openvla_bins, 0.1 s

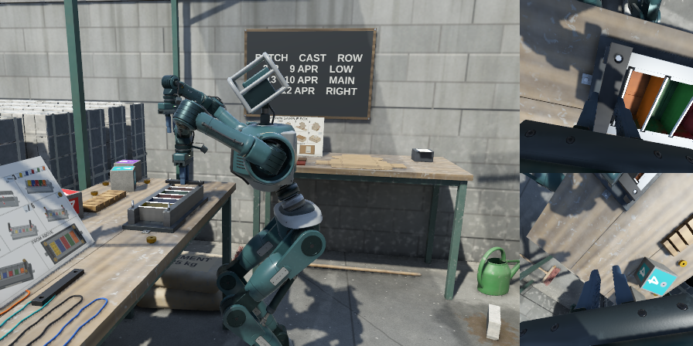R -393 -193 1790, -1 98 22, -68 15 -72, 20. L -313 32 1659, -1 98 22, -16 21 -96, 26. Base. Camera 475, 2 -98 -21

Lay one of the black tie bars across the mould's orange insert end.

128 128 128 128 128 128 48 128 128 128 128 128 128 4 128 128 128
